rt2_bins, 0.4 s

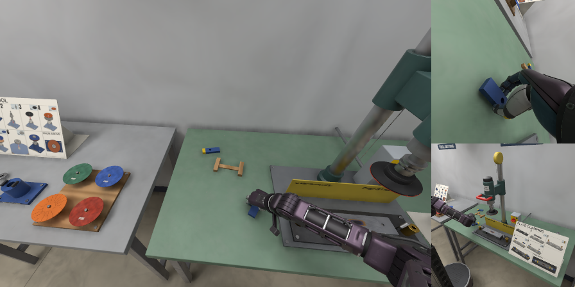R 449 -198 6, 24 -19 -95, 62 78 0, 25, tips 13 21 104, 20 58 105, 5 59 105, -8 34 50, -18 33 45. Base. Camera 133 -9 668, 72 -6 -69, -8 -100 0

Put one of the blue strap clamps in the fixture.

0 120 109 178 131 124 83 223 129 128 128 128 128 128 128 127 128 128 129 127 128 129 128 128 128 128
